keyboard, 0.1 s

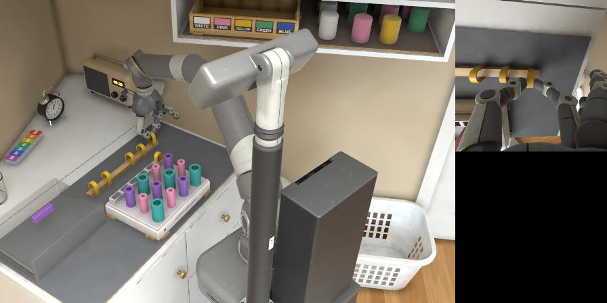R -264 1106 1499, 3 100 5, 54 -6 84, 9, tips 0 -20 175, 30 115 165, 0 13 177, -30 115 164. Base. Camera 1986, 1 62 78, 100 -1 0

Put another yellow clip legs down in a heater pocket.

> d1 r16 s11 q4 x9 index 0 -2 1 ring 0 -3 1
